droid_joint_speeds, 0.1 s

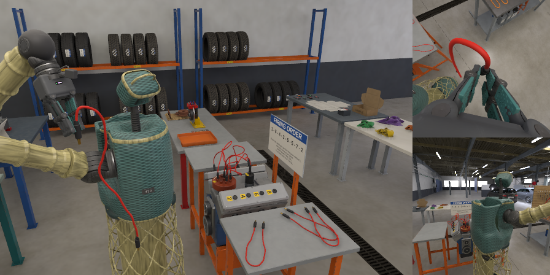R joints 143 52 90 93 -61 -102 20, 605 -272 856, 39 22 -89, 50 -86 0, 15. Torso joints 827. Base. Camera 1458 -254 1128, -85 38 -37, 41 91 -1

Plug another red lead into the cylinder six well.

[0.01, 0.00, 0.00, 0.01, 0.00, 0.00, 0.01, 0.99, 0.000, 0.000, 0.000, 0.42]
